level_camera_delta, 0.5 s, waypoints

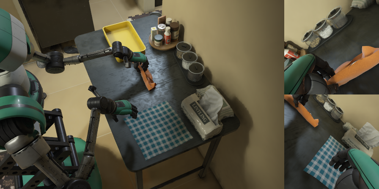R -107 1022 672, 1 100 0, 85 -1 52, 57, tips 15 11 124, 21 83 126, 4 82 125, -13 83 121, -27 85 109. L -26 1091 1020, 7 100 3, -94 8 -34, 8, tips 15 -36 124, 20 -59 125, 4 -59 126, -12 -58 121, -28 -55 109. Base. Camera 1127, -2 79 61, 100 2 0

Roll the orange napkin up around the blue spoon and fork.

R500500500500500500499t500500500r500501500l500500499 L507513500486501539492t501492497i500506498m500504499r500500500l500500500 B500500500
